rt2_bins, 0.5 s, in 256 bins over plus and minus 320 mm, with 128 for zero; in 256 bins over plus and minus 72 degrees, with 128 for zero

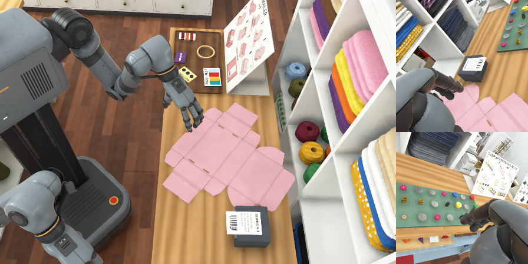R 574 -158 1102, 0 0 -100, 100 0 0, 96, tips 17 -13 122, 29 106 123, 6 107 125, -18 107 121. L 438 307 1110, 0 0 -100, -100 0 0, 96, tips 17 13 122, 29 -106 123, 6 -107 125, -18 -107 121. Base. Camera 881 -158 1991, -34 44 -83, 74 67 5

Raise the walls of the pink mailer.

0 128 128 128 128 128 128 0 128 128 128 128 128 128 128 128 128 128 128 128 128 128 128 128 128 128 0 128 128 128 128 128 128 128 128 128 128 128 128 128 128 148
